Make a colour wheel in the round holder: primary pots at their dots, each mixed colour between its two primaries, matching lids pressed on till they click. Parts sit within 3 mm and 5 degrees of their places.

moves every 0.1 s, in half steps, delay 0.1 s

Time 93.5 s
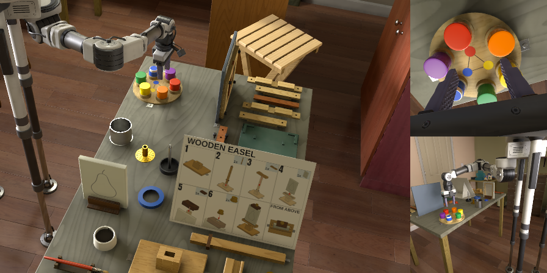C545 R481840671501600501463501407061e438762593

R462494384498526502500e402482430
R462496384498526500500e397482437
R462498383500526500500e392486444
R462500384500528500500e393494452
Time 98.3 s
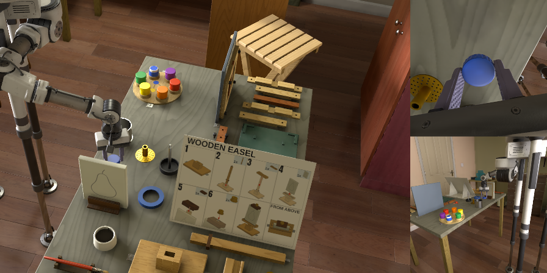C545 R445853566500600499404500472044e359763567

R522444602
R525454607e535468503
R525464609e547470503
R526478613e557478501
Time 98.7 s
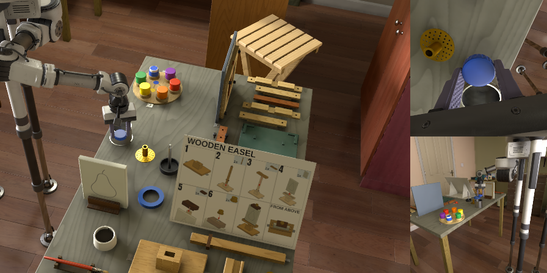C545 R449841586500600499404500472044e364755568

R528490615e571488501
R530504615e583498501
R528514615e587500503
R526518615e594510506
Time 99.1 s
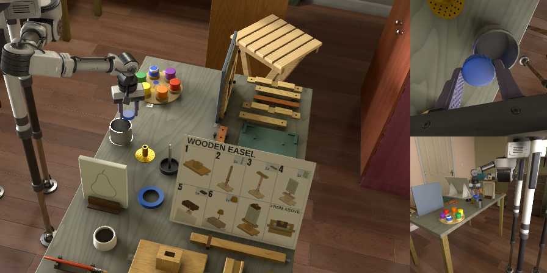C545 R454838609500600499404500472044e378752568

R524518616e599512511
R522518616e604510520
R522516616502500498500e606508530
R518514617e605512534
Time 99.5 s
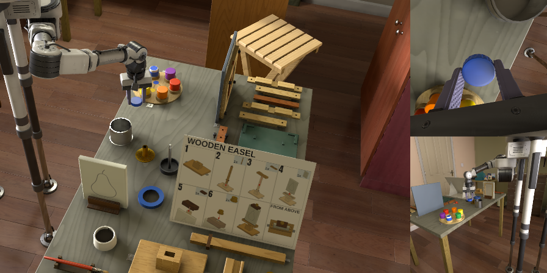C545 R459842632500600500404499472044e398754571

R516514617e608516544
R516512617e610516554
R518510619e609516566
R520506618e604518573
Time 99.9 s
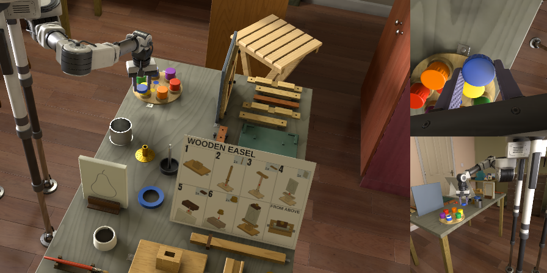C545 R462845655500600500404500472044e420756580

R522502616e597516580
R524500616e590514587
R524498614e581512589
R522500604e568514585
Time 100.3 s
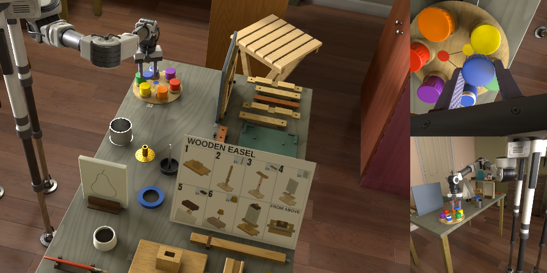C545 R466846678500600499404500472044e440759596

R518504588e551512571
R514510563
R508512539502500500500
R505508517
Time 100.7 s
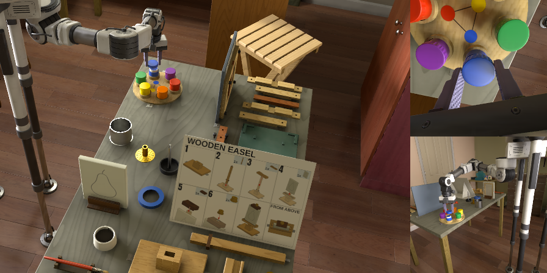C545 R470847696500600499404500472044e452762611

hold
hold
hold
R499514496
R501526494
